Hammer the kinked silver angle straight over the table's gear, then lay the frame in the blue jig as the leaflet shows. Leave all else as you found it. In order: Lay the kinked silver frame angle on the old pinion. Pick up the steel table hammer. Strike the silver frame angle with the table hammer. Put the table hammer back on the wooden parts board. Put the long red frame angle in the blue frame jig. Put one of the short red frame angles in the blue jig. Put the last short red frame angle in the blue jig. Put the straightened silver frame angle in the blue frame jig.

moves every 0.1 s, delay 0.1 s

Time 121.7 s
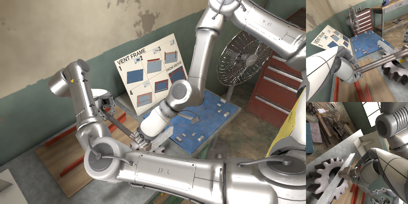C543 R493661372469591528433500425012t515530634i519570635m507547576r489544568e561566441 L455665407519597483434500425006t516465634i517435635m507452567r489453560e474622327

Rt505539483i506461481m500500497r500500497 Lt501461481
R502497500t505539483m500500497r500501497 Lt501461481
R501491500t505539483m500500497r500501497e502491498 Lt501461481
R499480502t505539483m500500497r500501497e506481496 Lt501461481
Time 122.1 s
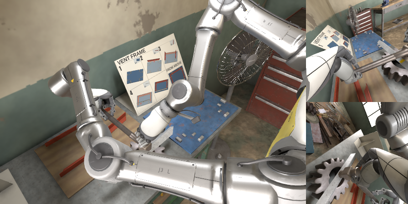C543 R493660372469591528434500425012t515530634i517570635m507547572r489545563e561564441 L455665407519597483434500425006t516465634i517435635m507452567r489453560e475622327

R497463505t505539483m500500497r500501497e514466495 Lt501461481
R493447511t505539483m500501498e522453492 L504497499t501461481
R484431520t505539483m500501498r500501499e529441485 L505497499t501461481
R473425530t505539483m500501499e530436473 L505497499t501461481
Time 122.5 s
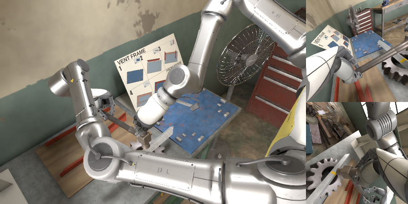C543 R489642376469591528434500425013t515530634i517570635m507548569r489546561e569546437 L455665407519597483434500425006t516465634i517435635m507452567r489453560e474622327

R462430539t505539483m500501499e524442459 Lt501461481
R454441544t505539483 Lt501461481
R448454548t505539483e494473439 L503499499t501461481
R450465545t505539483e481493448 Lt501461481
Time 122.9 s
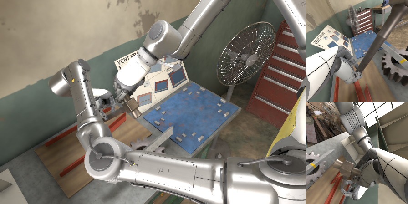C543 R474621390469591527434500425013t515530634i517570635m507549568r489546560e576529424 L455665407519597483434500425006t516465634i517435635m507452567r489453560e475623327

R464479535t505539483e479507468 Lt501461481
R479487523t505539482e483510484 Lt501461481
R493491511t505539482e490507494 Lt501461481
Rt505539482e495503498 Lt501461481
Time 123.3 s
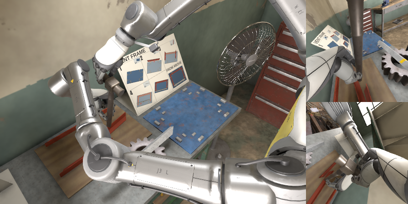C543 R459615403470591527434500425013t515530634i517570635m507549568r489546560e570528409 L455665407520597483434500425006t516465634i517435635m507452567r489453560e474623326

Rt505539483 Lt501461481
Rt505539483 Lt501461481
R501498501t503527491i504473490 Lt501461481
Rt501507498i501493498 L502500500t501461481
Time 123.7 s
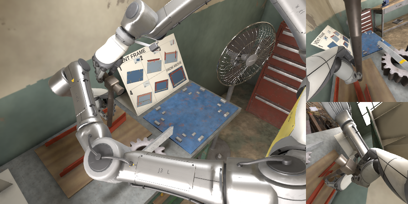C543 R459614403469591528434500425013t515530634i517570635m507549568r489546560e570529409 L455665407519597483434500425006t516465634i517435635m507452567r489453560e474622326

Rt500499500i500501500 Lt501461481
Lt501461481
Ri500501500 Lt501461481
Rt500500499 Lt501461481
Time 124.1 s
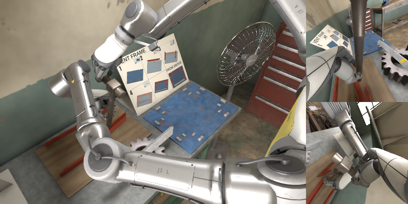C543 R459614403468591528434500425016t515528634i517572635m507549568r489546560e570528409 L455666407520597483434500425006t516465634i517435635m507452567r489453560e475623326

Rt500496500i500504500m500499505r500498504 Lt501461481
Rt499493500i500508500m500498508r500497507 Lt502461481
R509504494t498491500i499510500m500498508r500498507 Lt501461481
R529515476t499493500m499500506r500500506 Lt502461481
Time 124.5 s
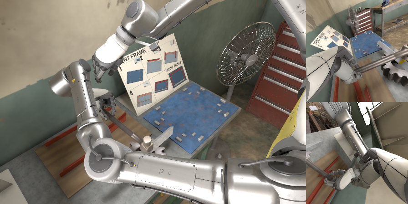C543 R460614402468591528434500425025t514522634i517580635m507546575r489543567e570528410 L456665407519597483434500425006t516465634i517435635m507452567r489453560e475623326

R552523457m499501504r500500504 Lt502461481
R564524447m500501503 Lt502461481
R563525447 Lt502461481
R553533454m500500501 Lt502461481
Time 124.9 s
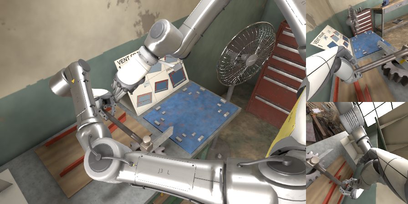C543 R483624382468590529433500425031t513518634i516583635m507547580r489543571e577531429 L456665407519597483434500425006t516465634i517435635m507452567r489453560e474623326

R540545464 Lt502461481
R522562479e468557523 Lt502461481
R509565491e467562519 Lt502461481
R504542498e480542512 Lt502461481
